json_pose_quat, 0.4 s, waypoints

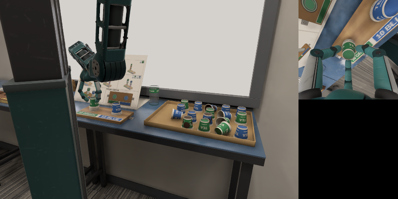R 4 396 76, 1 3 -100, -56 -83 -3, 44, tips 0 -30 152, 27 16 152, -26 15 152. Base. Camera -27 -532 356, 31 90 -31, 94 -33 -1
{"arm": {"position": [0.004, 0.396, 0.076], "rotation": [0.016, -0.956, 0.293, 0.000], "gripper": 0.044, "thumb": [0.000, -0.030, 0.152], "index": [0.027, 0.016, 0.152], "middle": [-0.026, 0.015, 0.152]}, "base": [0.000, 0.000, 0.000]}

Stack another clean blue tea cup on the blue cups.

{"arm": {"position": [0.009, 0.394, 0.099], "rotation": [0.016, -0.955, 0.297, 0.000], "gripper": 0.046, "thumb": [0.000, -0.031, 0.152], "index": [0.028, 0.016, 0.152], "middle": [-0.027, 0.016, 0.152]}}
